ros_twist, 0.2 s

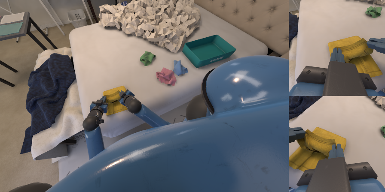R 474 -44 87, 83 12 -54, 34 -88 32, 4. L 489 84 87, 81 -35 -48, -47 -86 -18, 2. Base. Camera 88 -29 691, 42 -22 -88, -45 -89 0

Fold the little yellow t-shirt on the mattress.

right_twist: {linear: {x: -0.066, y: 0.010, z: -0.085}, angular: {x: 0.02, y: 0.16, z: 0.00}}
right_gripper: {position: 0.007}
left_twist: {linear: {x: -0.067, y: 0.009, z: -0.086}, angular: {x: 0.03, y: 0.15, z: 0.00}}
left_gripper: {position: 0.005}
cmd_vel: {linear: {x: 0.000, y: 0.000}, angular: {z: 0.00}}
